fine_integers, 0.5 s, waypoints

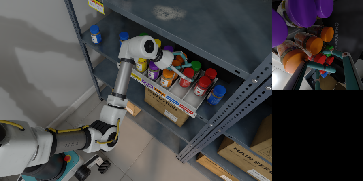R 736 -364 882, 55 -46 -70, 35 -63 70, 83, tips 0 54 154, 25 15 199, -53 30 200. Base. Camera 183 -520 1573, 40 33 -85, 63 -77 0
73636,-36376,88224,22942,7348,5479,8274,0,5362,15399,2488,1452,19924,-5278,3032,19961,0,0,0

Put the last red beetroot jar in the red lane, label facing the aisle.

73636,-36374,88217,22944,7350,5479,5190,0,5367,15389,1304,774,19924,-3343,1949,19962,10,-2,-1
